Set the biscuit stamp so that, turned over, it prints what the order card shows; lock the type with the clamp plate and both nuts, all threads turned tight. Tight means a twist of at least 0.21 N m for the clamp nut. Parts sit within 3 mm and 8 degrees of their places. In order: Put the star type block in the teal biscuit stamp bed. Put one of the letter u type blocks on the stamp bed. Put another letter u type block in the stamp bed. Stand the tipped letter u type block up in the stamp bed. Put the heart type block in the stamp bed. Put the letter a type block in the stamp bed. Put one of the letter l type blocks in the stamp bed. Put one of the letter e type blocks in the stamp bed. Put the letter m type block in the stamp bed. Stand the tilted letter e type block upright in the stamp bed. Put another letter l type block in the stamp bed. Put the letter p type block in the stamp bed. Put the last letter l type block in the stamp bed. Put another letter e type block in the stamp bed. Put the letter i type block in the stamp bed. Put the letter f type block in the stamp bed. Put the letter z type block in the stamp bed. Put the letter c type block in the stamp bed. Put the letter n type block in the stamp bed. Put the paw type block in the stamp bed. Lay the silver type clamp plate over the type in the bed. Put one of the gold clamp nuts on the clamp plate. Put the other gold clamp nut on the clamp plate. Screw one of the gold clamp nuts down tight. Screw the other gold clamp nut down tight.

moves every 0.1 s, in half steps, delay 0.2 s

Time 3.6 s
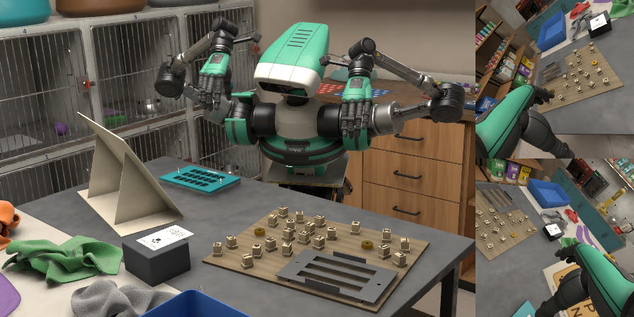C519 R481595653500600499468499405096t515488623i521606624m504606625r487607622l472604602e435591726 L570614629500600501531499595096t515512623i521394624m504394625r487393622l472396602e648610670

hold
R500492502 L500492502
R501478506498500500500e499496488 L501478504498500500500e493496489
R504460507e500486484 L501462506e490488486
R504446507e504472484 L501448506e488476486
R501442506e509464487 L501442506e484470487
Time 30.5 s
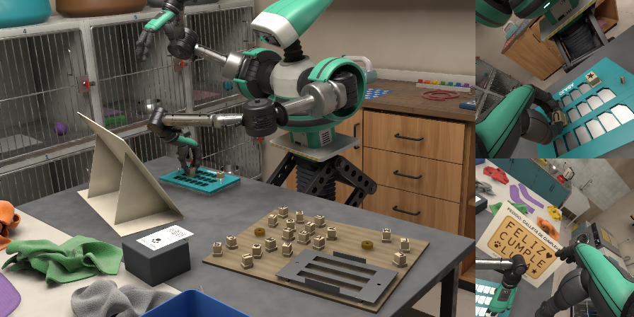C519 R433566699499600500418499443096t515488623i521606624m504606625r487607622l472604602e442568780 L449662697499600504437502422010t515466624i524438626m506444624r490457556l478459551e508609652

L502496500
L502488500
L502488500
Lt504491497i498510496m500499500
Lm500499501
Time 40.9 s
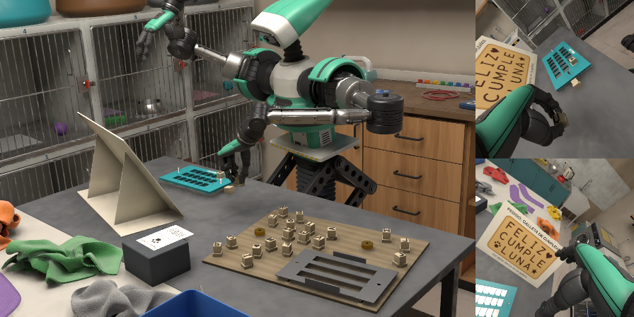C519 R433566699499600500418499443096t515488623i521606624m504606625r487607622l472604602e442568780 L486649644501600500580499440015t515469624i524439625m506439625r490458556l478459551e584601615

L447504592500426502500
L453504589500424502500
L454506592500420502500
L452506603499412502500
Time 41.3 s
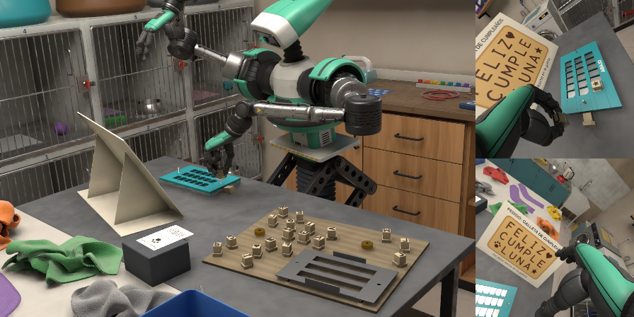C519 R433565699499600500418499443096t515488623i521606624m504606625r487607622l472604602e442568780 L474650663501600500599499483015t515469624i524439625m506439625r490458556l478459551e567601614

L452508611499408502500
L455510615499406502500
L464514608500414500500
L475516589500432500500e377504608
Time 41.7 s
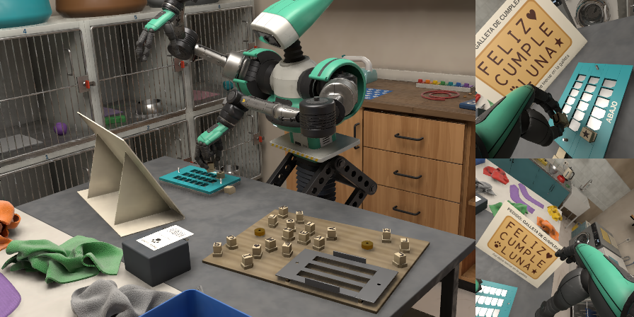C519 R433566699499600500418499443096t515488623i521606624m504606625r487607622l472604602e442568780 L465652684500600500591500541015t515469624i524439625m506439625r490458556l478459551e531603626

L486514559498454500500e425488577
L494508526498478500500e465486542
hold
hold
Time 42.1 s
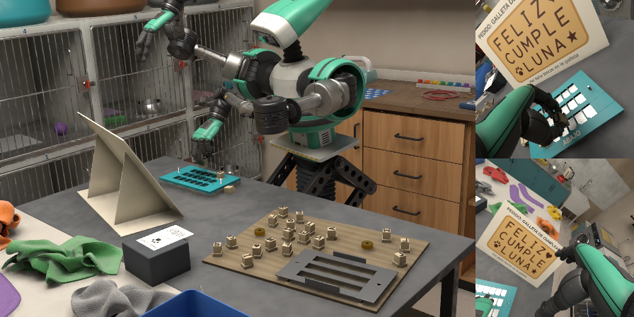C519 R433566699499600500418499443096t515488623i521606624m504606625r487607622l472604602e442568780 L460655700500600500566500575015t515469624i524439625m506439625r490458556l478459551e513603643

L502502500500500500500
L500500500
hold
L500506500499498502500
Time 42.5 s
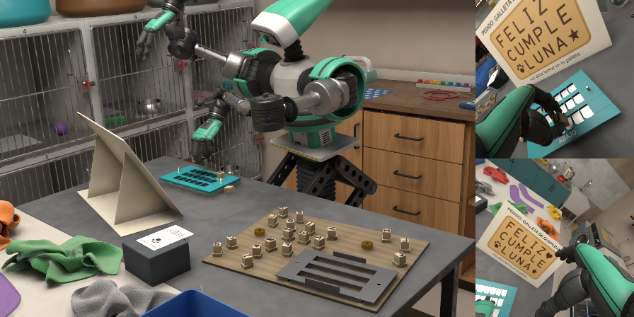C519 R433566699499600500418499443096t515488623i521606624m504606625r487607622l472604602e442568780 L460655700500600500565500576015t515469624i524439625m506439625r490458556l478459551e513603643

L502516500497494505500e495494505
L504524499e495490505
L502524500e497488503
L500522500e497496505
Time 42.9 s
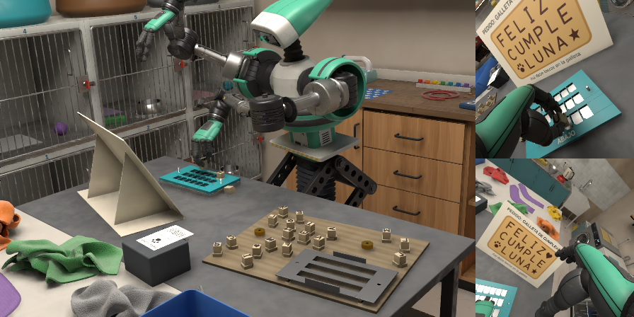C519 R433566699499600500418499443096t515488623i521606624m504606625r487607622l472604602e442568780 L460657700498600498563503578015t515469624i524439625m506439625r490458556l478459551e513602643

L500518500e499502502
L500512500t503484495i499508497r500499500l500500499
hold
L500502502
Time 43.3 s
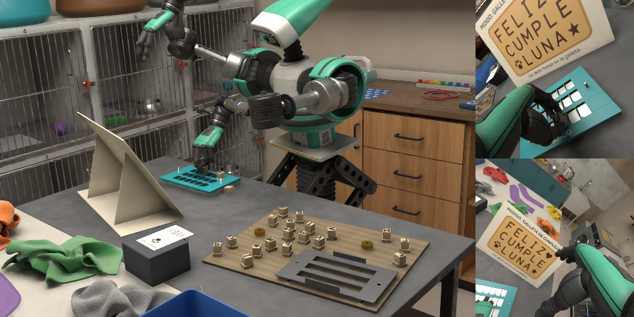C519 R433565699499600500418499443096t515488623i521606624m504606625r487607622l472604602e442568780 L460661700498600498563503578015t515469624i524439625m506439625r490458556l478459551e513602644

L500500502
hold
Lt502489497i499505498m499505498
L500502500t500498500i500501500m500501500
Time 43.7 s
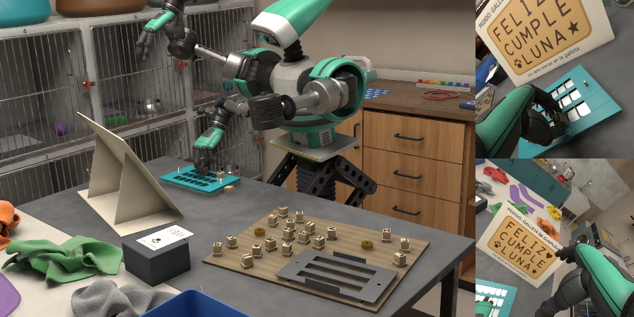C519 R433566699499600500418499443096t515488623i521606624m504606625r487607622l472604602e442568780 L460662700498600498563503578015t515469624i524439625m506439625r490457556l478459551e513602644

L500504500t500501500i500499500m500499500
Lt500501500i500499500m501499500
L500502502500502500500t500502500i500498500m500498500
L500500502500500500500t500502500i500497500m500497500
L500494500t500503500m500497500
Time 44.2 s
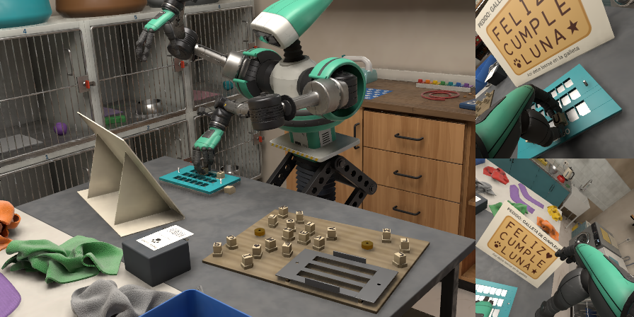C519 R433566699499600500418499443096t515488623i521606624m504606625r487607622l472604602e442568780 L460663700498600498563503577019t515471624i524437625m507437626r490457556l478459551e513603644

L500478500t500501500
L503460495t500502500i500497500m500497500r500501502l500501501
L514440482t500505500i500493500m500493500r500502504l501502505e514450482
L529436460r500501503l501501504e532428465
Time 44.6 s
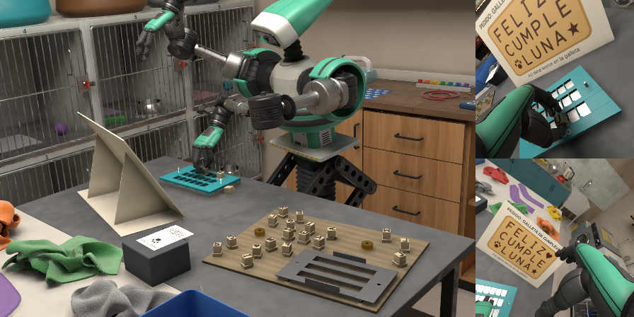C519 R433566699499600500418499443096t515488623i521606624m504606625r487607622l472604602e442568780 L460659700498600498563503578024t515473624i524434625m507434626r490457556l478459551e513601643

L549454432t500504500i499496500r500501506l501502504e560424443
L566484411501498498500l501501504e584452427
L573506399503498495500r500501505e603484418
L572518403r500500502l500499503e607506425
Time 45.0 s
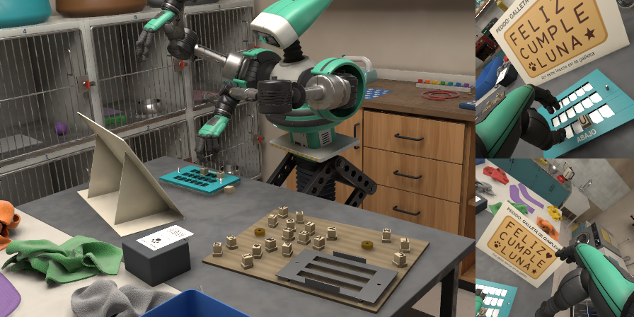C519 R433565699499600500418499443096t515488623i521606624m504606625r487607622l472604602e442568780 L469650687498600498563503578035t515478624i524428625m507427626r490459563l479461556e524588633

L556530422r500500502l500500501e592514441
L537528449500500498500l500500501
L517520477
hold
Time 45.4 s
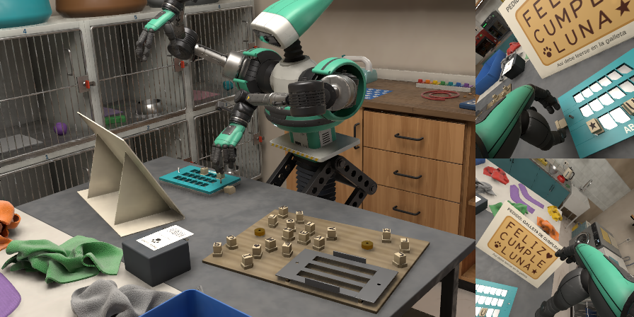C519 R433566699499600500418499443096t515488623i521606624m504606625r487607622l472604602e442568780 L481655671500600500563500578036t515478624i523428625m507427626r490460566l478461559e542590621

L500500500
hold
Lt500501500i500499500
L502514493502494500500
L502534485502486500500
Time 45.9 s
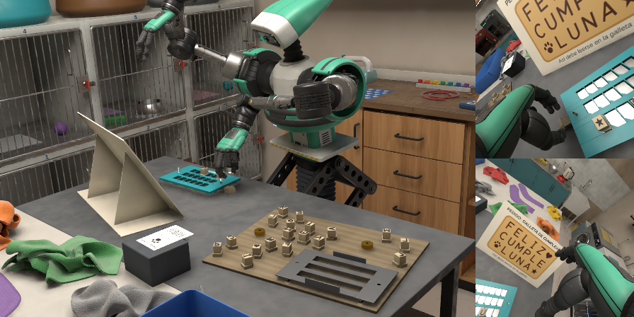C519 R433566699499600500418499443096t515488623i521606624m504606625r487607622l472604602e442568780 L481656671500600500562500578036t515478624i523428625m507427626r490460566l478461559e543591620

L502544485500486500500
L500542492t500499500i500501500m500501500
L498536500
L499532502
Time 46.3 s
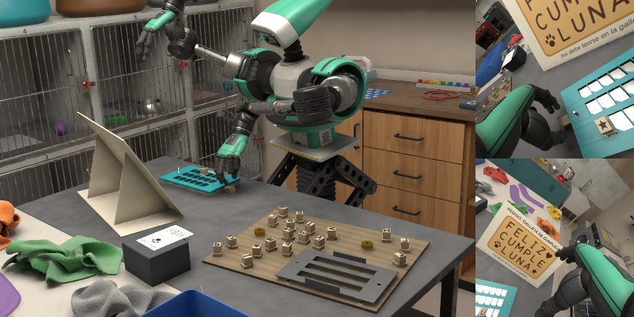C519 R433566699499600500418499443096t515488623i521606624m504606625r487607622l472604602e442568780 L482662668500600500557500582037t515479624i523427625m507427626r490460566l478461559e542595620

L499520502e494504501
L500510502
hold
Lt500499500i500501500m500502500
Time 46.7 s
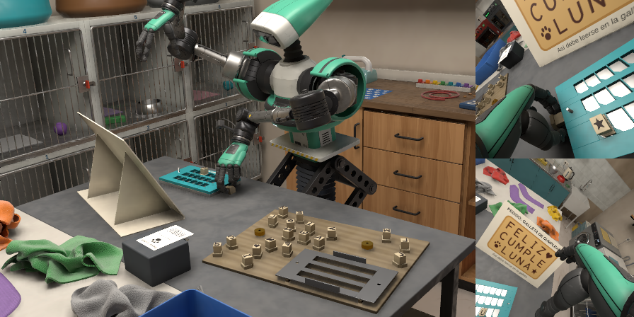C519 R433566699499600500418499443096t515488623i521606624m504606625r487607622l472604602e442568780 L481668668500600500557500582035t515478624i523428625m506428626r490460566l478461559e541597621

Lt500494500i500507500m500507500
Lt500488500i500512500m500512500
Lt500496500i500504500m500502500
Lt501494498i500503499m500504498r500500499
